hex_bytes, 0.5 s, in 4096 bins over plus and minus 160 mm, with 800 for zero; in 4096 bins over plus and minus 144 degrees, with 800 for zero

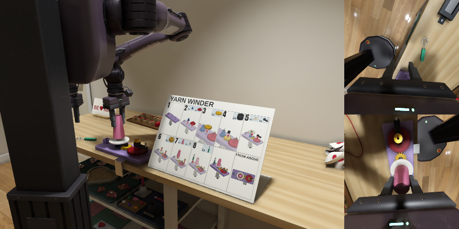R -242 346 1063, 0 100 1, -58 0 -82, 41. L -451 350 1104, 1 100 0, 27 -1 96, 38. Base. Camera 482, 0 28 96, 100 2 0

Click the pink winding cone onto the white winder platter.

7FF7FE8A3800800800B5E800800800800800800A82800800800
